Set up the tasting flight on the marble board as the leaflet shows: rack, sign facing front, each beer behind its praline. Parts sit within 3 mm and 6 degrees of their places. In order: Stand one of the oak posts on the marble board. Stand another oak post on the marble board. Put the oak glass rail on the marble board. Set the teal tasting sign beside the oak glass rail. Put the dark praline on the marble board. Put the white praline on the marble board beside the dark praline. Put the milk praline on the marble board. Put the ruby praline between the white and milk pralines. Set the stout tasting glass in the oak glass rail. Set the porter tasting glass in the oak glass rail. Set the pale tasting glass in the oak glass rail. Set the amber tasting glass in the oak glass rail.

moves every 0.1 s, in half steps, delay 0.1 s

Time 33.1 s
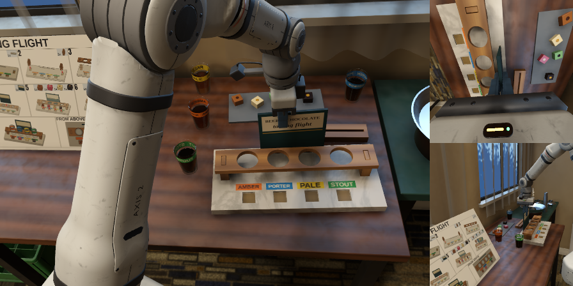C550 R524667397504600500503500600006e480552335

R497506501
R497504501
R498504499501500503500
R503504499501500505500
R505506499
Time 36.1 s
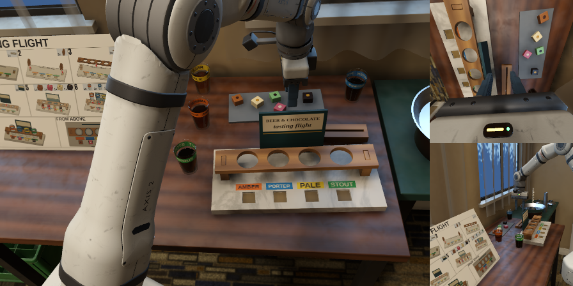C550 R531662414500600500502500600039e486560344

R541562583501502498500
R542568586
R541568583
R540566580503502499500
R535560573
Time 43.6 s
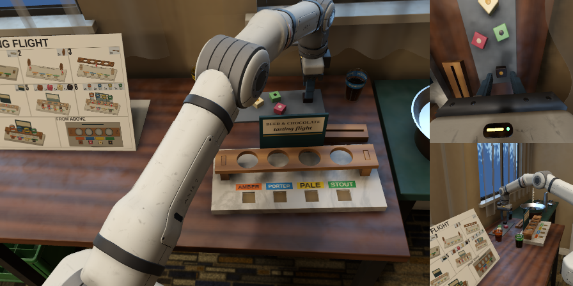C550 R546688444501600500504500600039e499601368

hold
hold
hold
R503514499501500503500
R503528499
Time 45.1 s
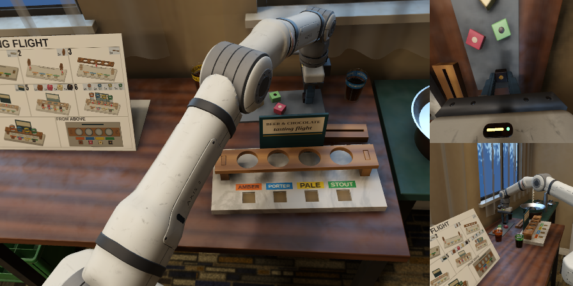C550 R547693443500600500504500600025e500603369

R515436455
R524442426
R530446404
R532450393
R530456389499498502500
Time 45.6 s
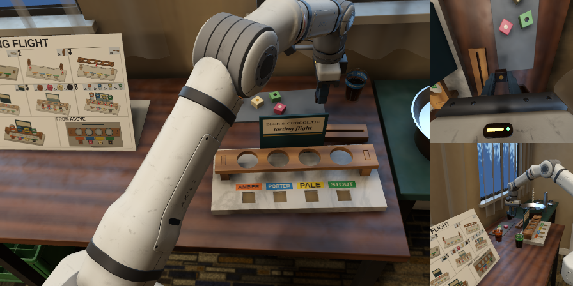C550 R553678423500600501504499600025e501581355

R525464389
R519472388
R512478383498498499500
R507488380
R500500381
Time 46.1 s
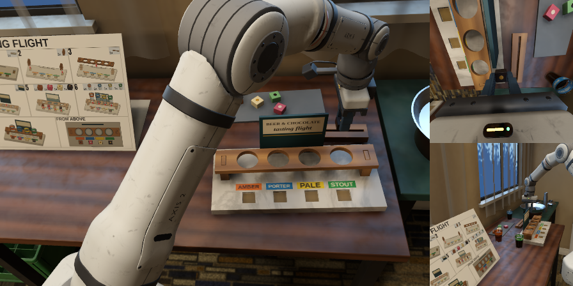C550 R558671392500600501502499600025e500563336

R493518384
R490536393
R491554418
R494566445
R494564471
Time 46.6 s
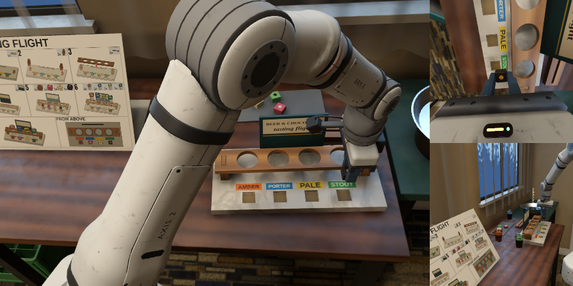C550 R555682367500600500502500600025e502558327

R497552489500502500500
R499530497
hold
hold
hold
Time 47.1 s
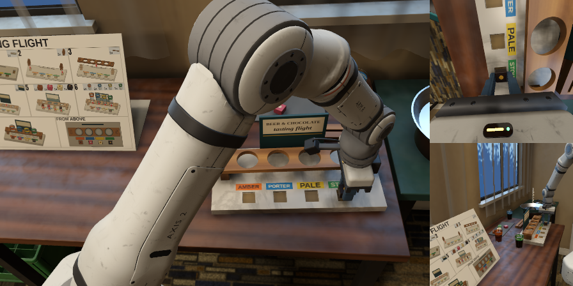C550 R555689365500600500503500600025e505561328

hold
R500502500
R501506498
R501508498
R500508500
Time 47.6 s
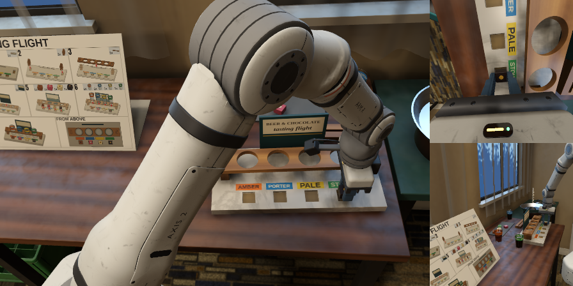C550 R555691365500600500503500600025e505562328

R498508499
R500510500
hold
R500502500
hold
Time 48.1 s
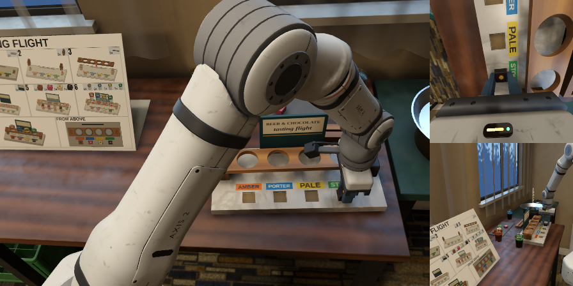C550 R555692365500600500503500600025e506562329

hold
R500502500500500500510
hold
hold
hold
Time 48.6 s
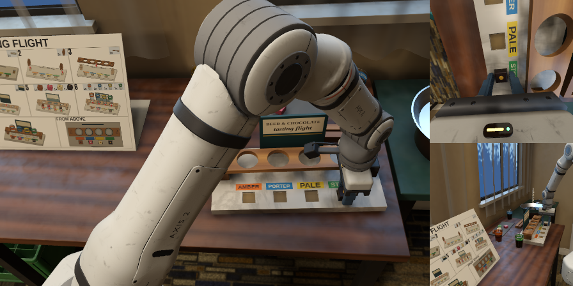C550 R555693365500600500503500600035e506563329

hold
hold
R497476501500498500500
R496452502
R490438508500496500500
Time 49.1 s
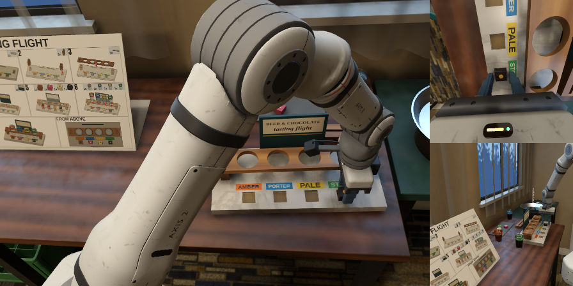C550 R555687365500600500502500600035e504560328

R485434517500494500503
R478426529500490500500
R469418540500484500500
R459412552499480502500
R453410565499478502500
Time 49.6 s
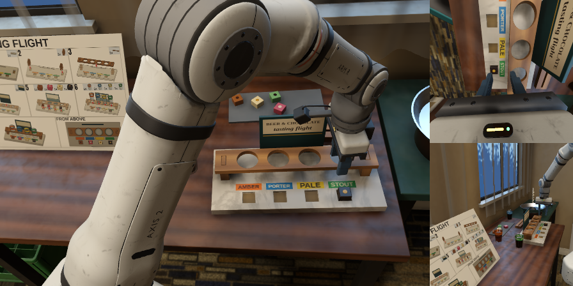C550 R548666374500600500490500600038e492551325

R451422578500476500500
R449440588500476500500
R449468600500474500500
R450492610500474500500
R453514609501476503500
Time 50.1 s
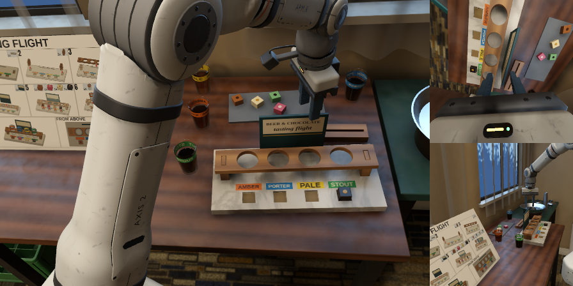C550 R534653400500600500467501594038e484552334

R453532605501476503500
R453550600502476501500
R454564596503476499500
R454574591501476498500
R455580585500478500500
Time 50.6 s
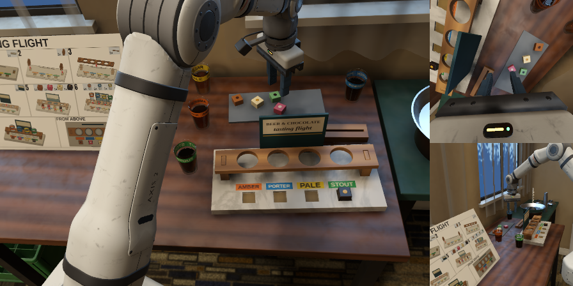C550 R521667427500600499446501584038e483566353

R457584579502480501500
R462582571502480501500
R473568549502486501500
R486552527503494499500
R497528510503498499500
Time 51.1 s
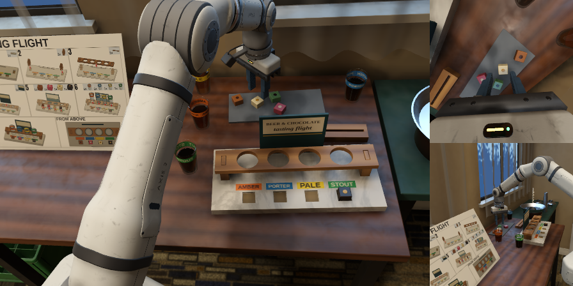C550 R512687443500600499435500576038e482583368

hold
hold
hold
R500500500
R500500500
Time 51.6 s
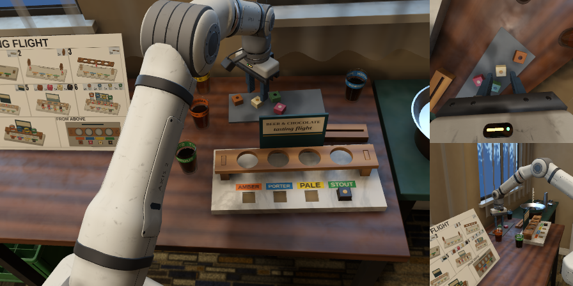C550 R512688443500600500435500576038e482583368

hold
hold
R501514498500504500500
R499530497500508500500
R498534499
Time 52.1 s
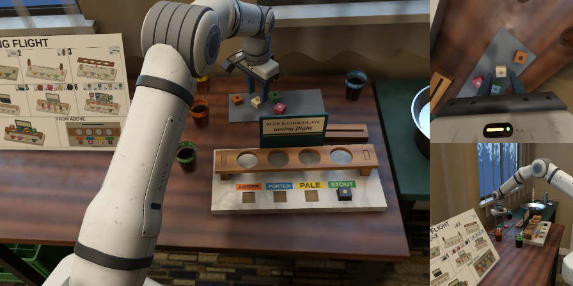C550 R512691443500600500437500577038e482585369

R500528500500502500485
R500514500
hold
hold
hold
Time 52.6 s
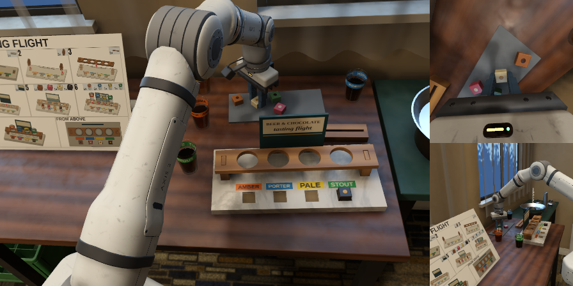C550 R512695443499600500438500578026e483587370

hold
hold
hold
R502474497500498500500
R503446490500496500500
